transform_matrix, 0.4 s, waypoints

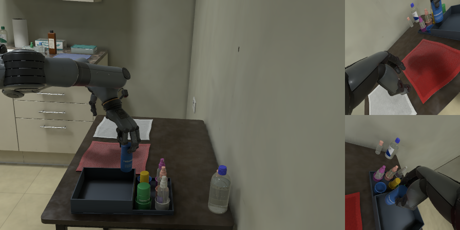R 604 -7 918, -1 1 -100, 72 -69 -1, 33, tips 16 20 124, 26 70 125, 6 70 124, -13 40 63. L 459 325 906, 0 -1 -100, -97 24 0, 45, tips 17 -16 124, 26 -77 125, 6 -77 124, -13 -40 66. Base. Camera 695 -1025 1420, 5 94 -35, 100 -3 6
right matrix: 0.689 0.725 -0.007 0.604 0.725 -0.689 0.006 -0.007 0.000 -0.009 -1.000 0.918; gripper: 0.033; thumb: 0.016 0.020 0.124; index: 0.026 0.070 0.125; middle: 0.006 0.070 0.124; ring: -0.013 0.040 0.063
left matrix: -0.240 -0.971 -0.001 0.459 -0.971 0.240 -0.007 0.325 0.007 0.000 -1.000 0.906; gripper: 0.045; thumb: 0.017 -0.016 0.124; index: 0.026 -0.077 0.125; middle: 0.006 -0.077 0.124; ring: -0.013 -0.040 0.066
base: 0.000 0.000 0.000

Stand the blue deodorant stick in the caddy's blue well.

right matrix: 0.689 0.725 0.002 0.663 0.724 -0.689 0.007 0.004 0.007 -0.003 -1.000 0.895; gripper: 0.018; thumb: 0.017 0.034 0.121; index: 0.025 0.061 0.123; middle: 0.006 0.066 0.123; ring: -0.013 0.041 0.058
left matrix: -0.240 -0.971 -0.003 0.460 -0.971 0.240 -0.008 0.325 0.008 0.001 -1.000 0.906; thumb: 0.017 -0.015 0.124; index: 0.027 -0.078 0.125
